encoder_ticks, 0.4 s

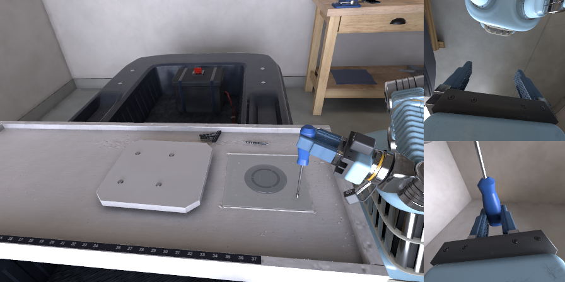R joints 19 24 3 71 59 -101 -82, 449 -644 962, -38 -90 20, 92 -39 -1, 29. L joints -69 22 -19 59 -6 115 49, 311 -31 961, 0 0 -100, 0 100 0, 94. Torso joints 241. Camera 925 -758 1298, -80 -14 -59, -13 99 -7
2263,2324,2084,2856,2723,897,1115,29,1263,2298,1837,2722,1976,3360,2604,94,241

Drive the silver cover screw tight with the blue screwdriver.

2260,2356,2077,2811,2732,869,1095,0,1264,2300,1837,2719,1977,3362,2603,94,240
